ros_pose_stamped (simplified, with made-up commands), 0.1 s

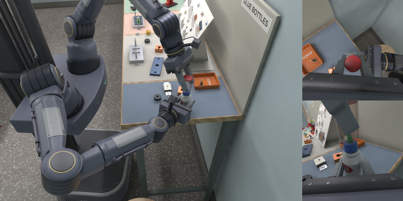R 553 -100 42, 49 85 -17, 87 -50 0, 41. L 550 -112 134, 37 -24 -90, -54 -84 0, 35. Base. Camera 486 -771 681, -8 72 -69, 100 8 -3
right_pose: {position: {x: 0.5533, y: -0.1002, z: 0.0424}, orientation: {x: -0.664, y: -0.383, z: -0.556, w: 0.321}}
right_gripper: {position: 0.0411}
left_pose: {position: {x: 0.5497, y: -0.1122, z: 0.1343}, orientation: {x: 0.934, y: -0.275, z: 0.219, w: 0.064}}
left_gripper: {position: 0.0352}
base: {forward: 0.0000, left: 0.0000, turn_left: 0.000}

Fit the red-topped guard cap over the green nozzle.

right_pose: {position: {x: 0.5533, y: -0.1003, z: 0.0425}, orientation: {x: -0.664, y: -0.382, z: -0.556, w: 0.321}}
right_gripper: {position: 0.0324}
left_pose: {position: {x: 0.5498, y: -0.1126, z: 0.1336}, orientation: {x: 0.934, y: -0.275, z: 0.220, w: 0.064}}
left_gripper: {position: 0.0273}
